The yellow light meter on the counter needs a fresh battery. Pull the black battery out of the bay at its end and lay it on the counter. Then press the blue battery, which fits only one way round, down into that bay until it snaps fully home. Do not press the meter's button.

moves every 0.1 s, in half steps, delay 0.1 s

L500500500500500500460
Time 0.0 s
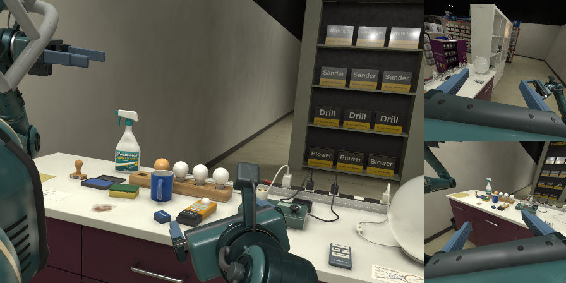C511 R504553378477511597593472525110e497604280 L445499434600506505504510401110e383554478

L507508514499496502460
L520520535498490506460
L533538555498484511463
L539552571496478514500
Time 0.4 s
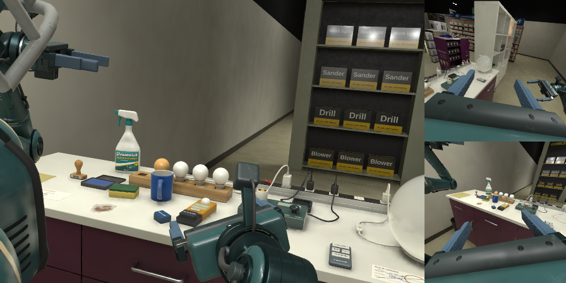C511 R504553378477511597593472525110e497604280 L449504441599511512511509401078e387559478

L544562579495476516500
L545568580495474516500
L544572579495472516500
L539576576495472516500
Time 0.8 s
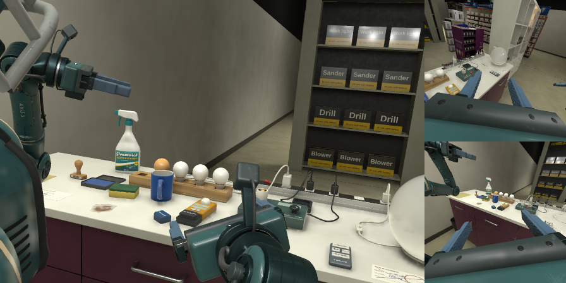C511 R504553378477511597593472525110e497604280 L459519459593523530529507404059e390571475

L538578573493472514500
L539578571490472515500
L539578571490472515500
L537580572490472515500
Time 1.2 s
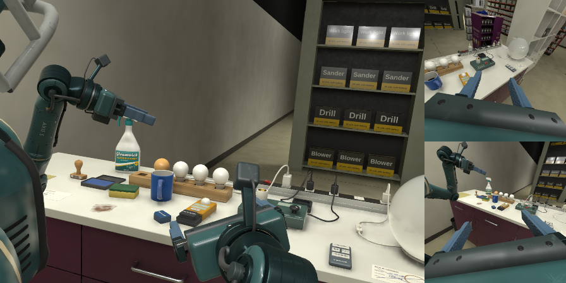C511 R504553378477511597593472525110e497604280 L468536475581536546547506412059e388580471

L536582569490474512500
L534584568488472511500
L534584568487472513500
L535582566487472513500
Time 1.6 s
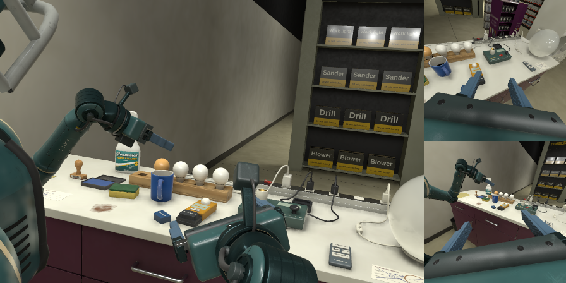C511 R504553378477511597593472525110e497604280 L475555490566548557564504423059e388583470

L535584564486472510500
L533586562486472510500e534522491
L533588560486472510500e540518493
L532590557485472509500e528498504
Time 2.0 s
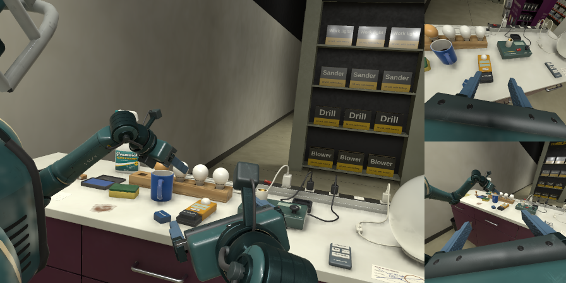C511 R504553378477511597593472525110e497604280 L482575504549560564578502438059e395586469

L530590556483472508500e524484511
L526590555484472506500e531484508
L521582545487476506500e526484508
L515568532491482503500e519486508
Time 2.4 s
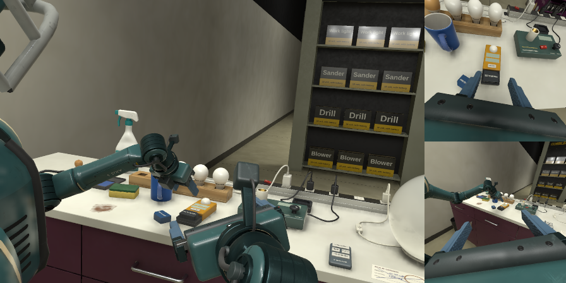C511 R504553378477511597593472525110e497604280 L488594515532570564589501454059e401583470

L508544520494490501500e512494503
L505522511496496499500
L502510504498498499500
hold
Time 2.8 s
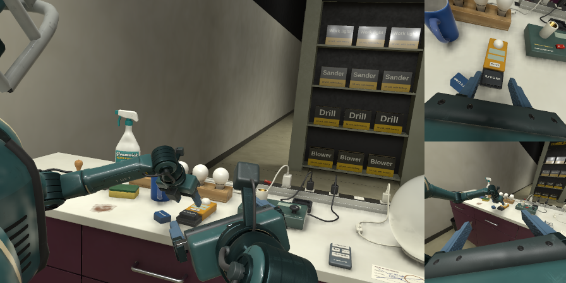C511 R504553378477511597593472525110e497604280 L489601518528572564591500459059e403582471

L500502500
hold
hold
L505518515
L507538529
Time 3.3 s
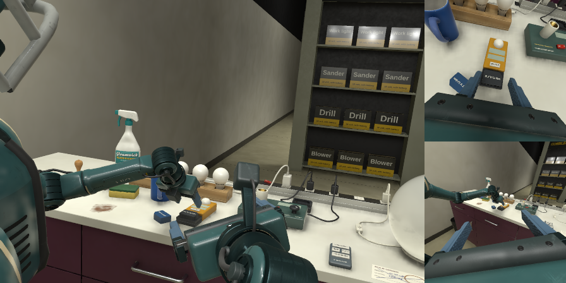C511 R504553378477511597593472525110e497604280 L489603519528572564591500459059e403583470

L506544523
L502538511500498500500e498502499
L501526503e495494504
L502514501e495492504
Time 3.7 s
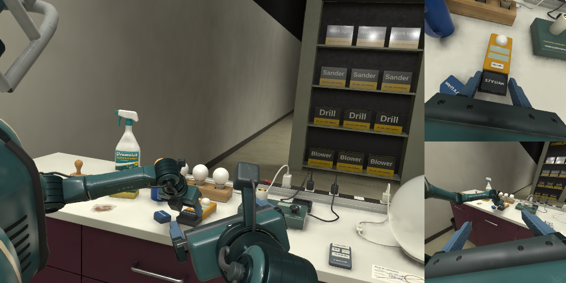C511 R504553378477511597593472525110e497604280 L490611522528572564592500460059e403583470

L500506500
L500504500
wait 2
L500504500500500500460
L500504500500500500460
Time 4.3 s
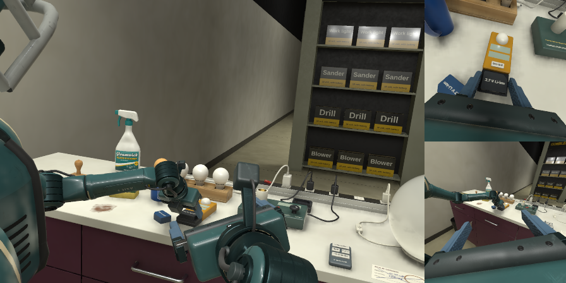C511 R504553378477511597593472525110e497604280 L490611522528571564592500460059e403583470

L500504500498500499460
L500504500498500499460
L500504500497500501490
L500504500499500502490
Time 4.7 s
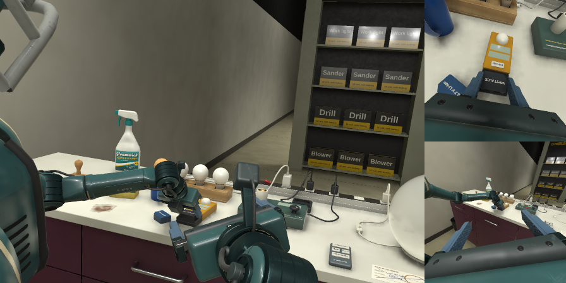C511 R504553378477511597593472525110e497604280 L490611522528572564592500460051e403583470

L500504500500500500490
hold
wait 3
L499502502493500503500
L501500503486500507500
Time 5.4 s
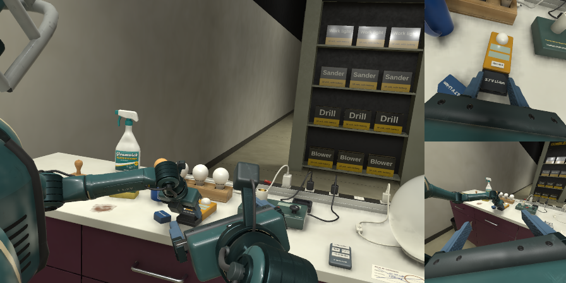C511 R504553378477511597593472525110e497604280 L490611522528572564592500460051e403582471

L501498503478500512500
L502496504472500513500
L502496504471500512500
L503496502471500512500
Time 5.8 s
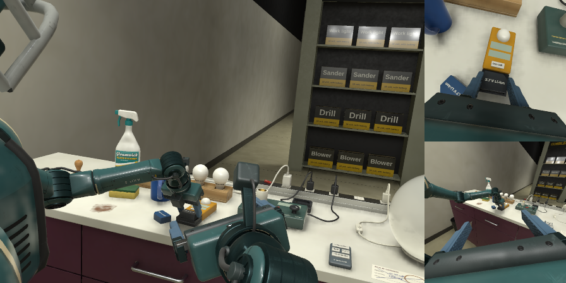C511 R504553378477511597593472525110e497604280 L491611523521584550592501460051e411579471

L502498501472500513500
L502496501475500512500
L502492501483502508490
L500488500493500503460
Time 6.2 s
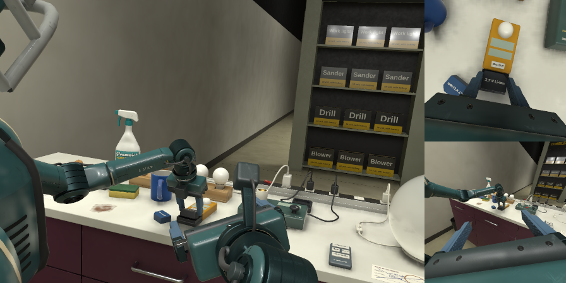C511 R504553378477511597593472525110e497604280 L491610523513594533592501460052e420575471

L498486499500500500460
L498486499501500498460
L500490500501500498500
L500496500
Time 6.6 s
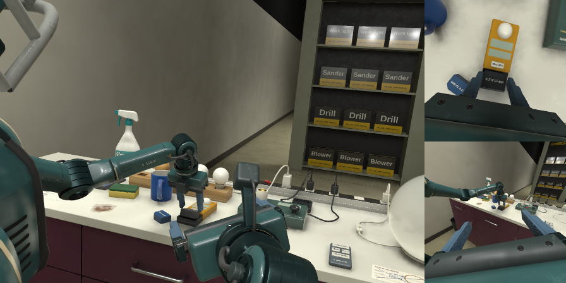C511 R504553378477511597593472525110e497604280 L491607523514594531591500460052e419574472

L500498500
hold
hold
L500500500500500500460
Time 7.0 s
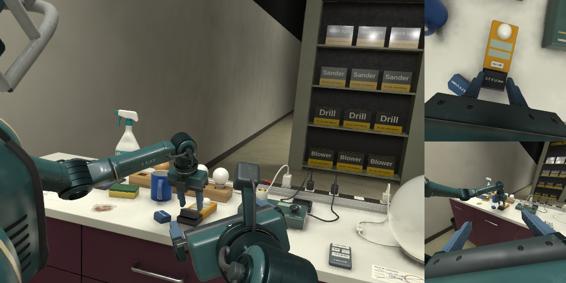C511 R504553378477511597593472525110e497604280 L491607523514594532591500459039e419574472

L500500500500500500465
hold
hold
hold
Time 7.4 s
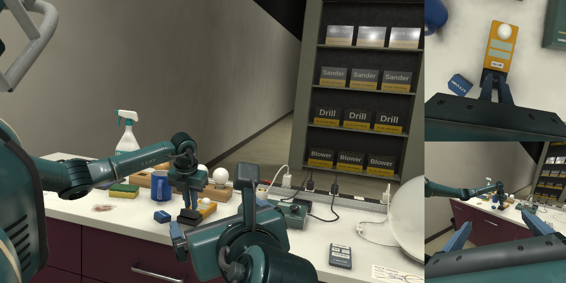C511 R504553378477511597593472525110e497604280 L491607523514594532591500459003e419574472

L500500500500500500540
L500500500500500500540
L500500500500500500540
L500500500500500500540
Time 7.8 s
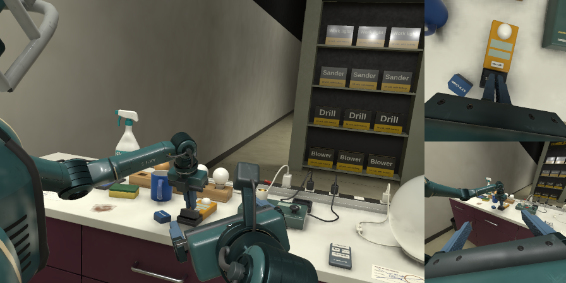C511 R504553378477511597593472525110e497604280 L491607523514594532591500459014e419574472

L500500500500500500540
hold
hold
hold
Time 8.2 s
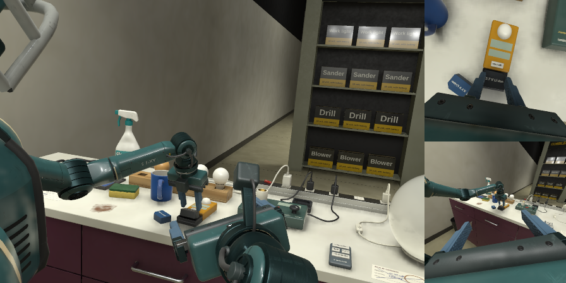C511 R504553378477511597593472525110e497604280 L491607523514594532591500459050e419574472

hold
hold
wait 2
L498510499
L497520498
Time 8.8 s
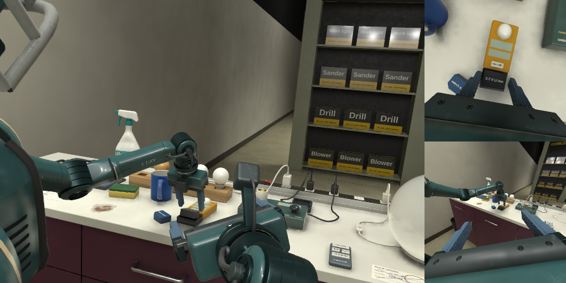C511 R504553378477511597593472525110e497604280 L491607523514594532591500459059e419574472

L498518499
L500512500
hold
L500502500
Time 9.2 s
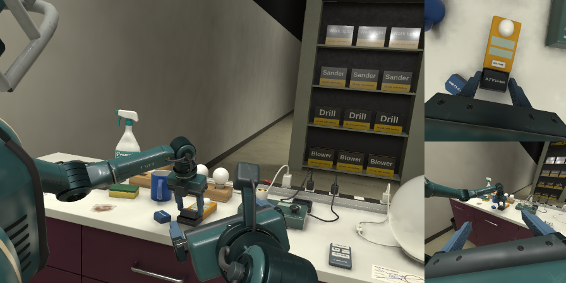C511 R504553378477511597593472525110e497604280 L490611523514594532591500459059e418575471

hold
hold
L501500498500500500460
L500500500501500498460
L500500500500500500460
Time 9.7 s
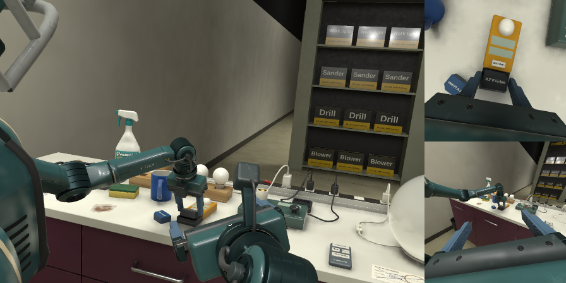C511 R504553378477511597593472525110e497604280 L491611523514594532591500459051e418576471

L500500500500500500490
L500502500500500500490
L500502500500500500490
hold
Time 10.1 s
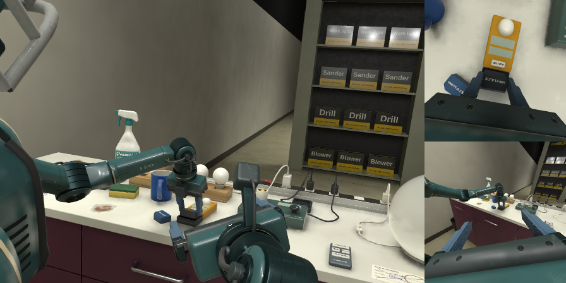C511 R504553378477511597593472525110e497604280 L491611523514594532591500459051e418576471

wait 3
L500488500
L500476500
L499476502
L500486500
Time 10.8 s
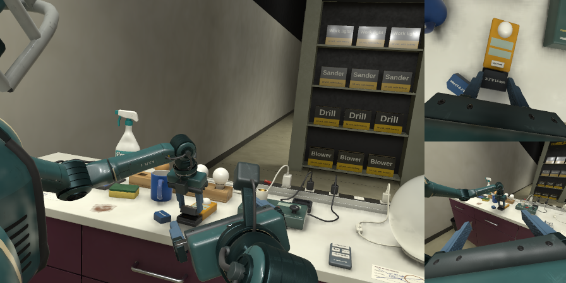C511 R504553378477511597593472525110e497604280 L490607523514594532591500459051e418574472

L500494500
hold
L500498500
hold
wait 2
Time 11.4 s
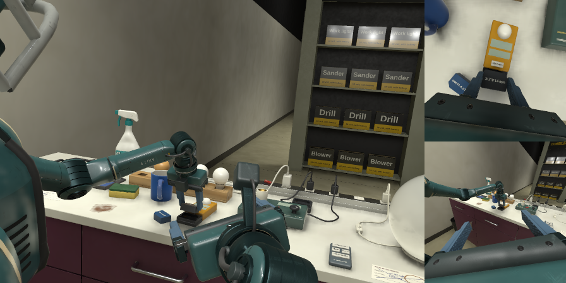C511 R504553378477511597593472525110e497604280 L491606523514594532591500459051e419574472

L514486485505510496500
L534474467512522493500
L551484448518536490500
L567506434520546487500
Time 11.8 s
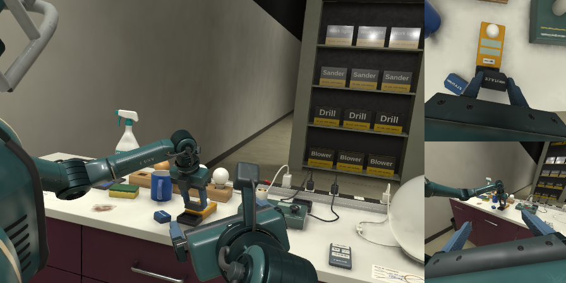C511 R504553378477511597593472525110e497604280 L497603516524590537584500445051e417575472

L567530434517544485500
L558544440513534487500
L538546460508518491500
L519540482502506497500
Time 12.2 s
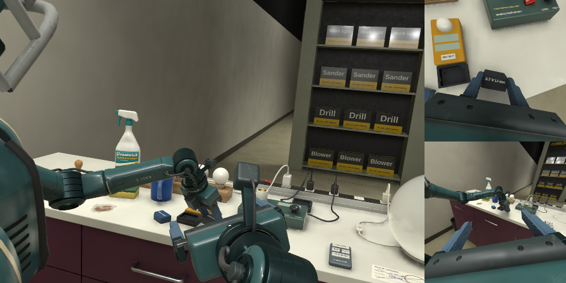C511 R504553378477511597593472525110e497604280 L510611504541583538567501426051e416582469

L507528493
L502516497
hold
L500502500
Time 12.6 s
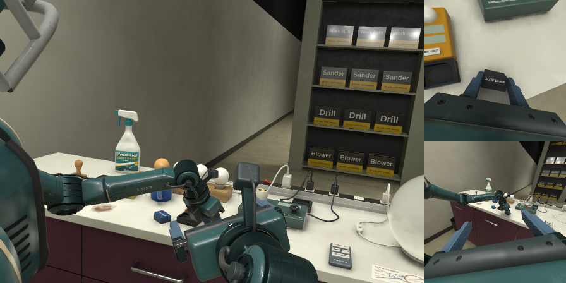C511 R504553378477511597593472525110e497604280 L511615503541583538567501426051e416583468

L499502502
hold
hold
L500502500500500500510
L500502500500500500509
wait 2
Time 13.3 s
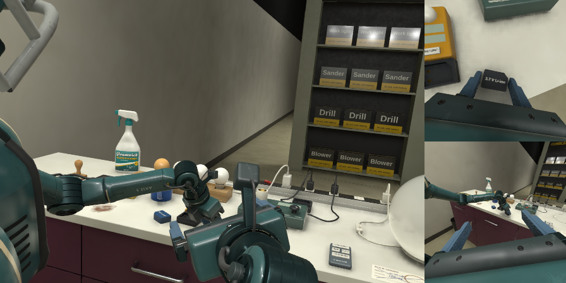C511 R504553378477511597593472525110e497604280 L511616503541583538567501426060e416583468

hold
hold
L493476503500500500508
L485452509500496500500
L465446520496478502500e499486509
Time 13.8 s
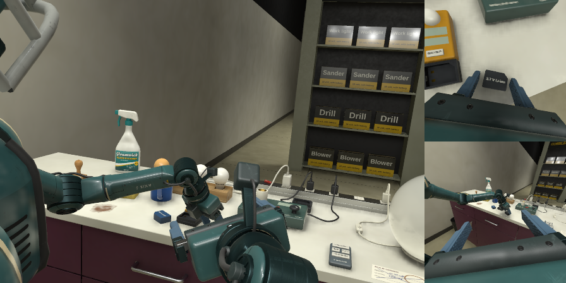C511 R504553378477511597593472525110e497604280 L509610504541583538568501427068e415581469

L448452528494456506500
L440464533491444506500
L436476532491440506500e501478510
L436486532489440505500e493464517
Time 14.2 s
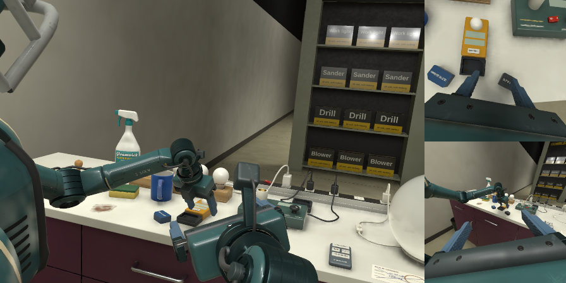C511 R504553378477511597593472525110e497604280 L496602510521587545591500458068e415578471

L437490530489440505500e491456521
L438496529491440503500e493462517
L439500527490440501500e491468513
L443502525488440500500e495470511
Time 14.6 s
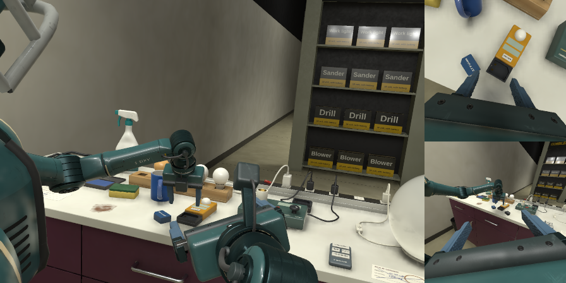C511 R504553378477511597593472525110e497604280 L483601517499590543600500503068e413570475

L446504524488440500500e497476508
L451510520489442498500
L456512519492444497500e501490503
L468514512492454497500e501488503
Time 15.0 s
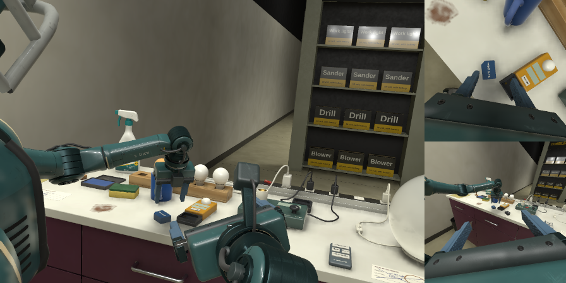C511 R504553378477511597593472525110e497604280 L471603521484593532589500546068e413566476

L478514507495466497500
L489510502497480498500
L497506501498490499500
L500504500500496500500
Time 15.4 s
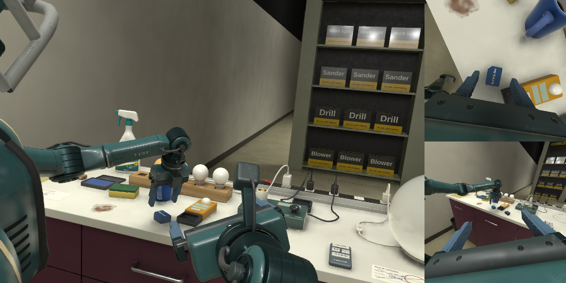C511 R504553378477511597593472525110e497604280 L468605522480595525579500562068e413565476

hold
hold
hold
L496520502500498500492
L495538504
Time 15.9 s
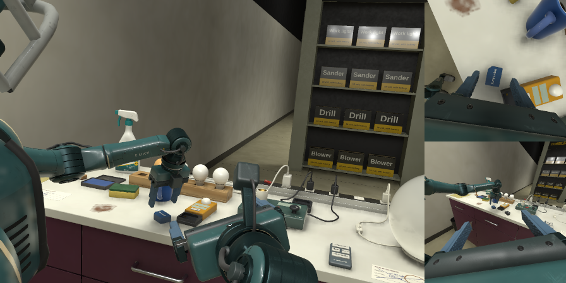C511 R504553378477511597593472525110e497604280 L468606522480595526578500562068e413566476

L495542504
L499534502
L500522500
L500510500
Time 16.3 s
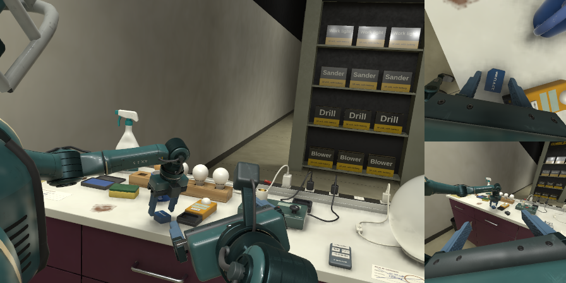C511 R504553378477511597593472525110e497604280 L467614523480595525578500563060e412569475

L500506500
hold
hold
hold
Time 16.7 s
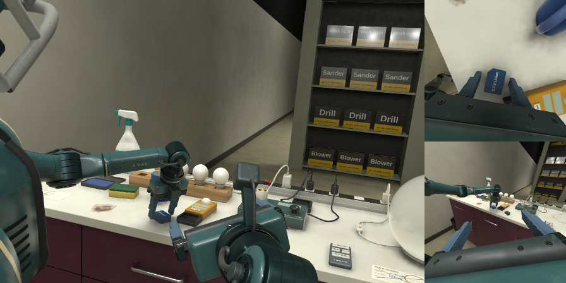C511 R504553378477511597593472525110e497604280 L467615523480595525578500563060e412569475

L500500500500500500460
L500500500500500500460
L500500500500500500460
L500500500500500500460
L500500500500500500461
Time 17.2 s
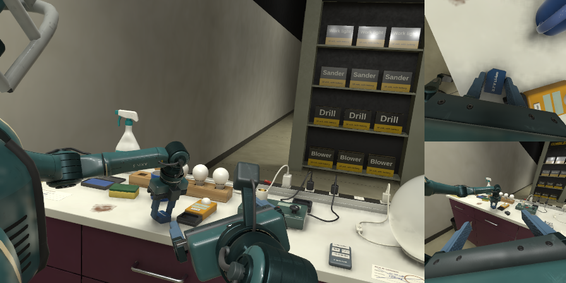C511 R504553378477511597593472525110e497604280 L467615523480595526578500563037e412569475

hold
hold
hold
L500484500
L500468500
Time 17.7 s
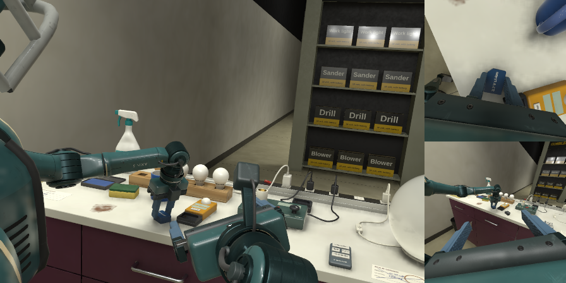C511 R504553378477511597593472525110e497604280 L467614523480595525578500563037e412568475

L500468500
L500476500
L500484500
L500490500
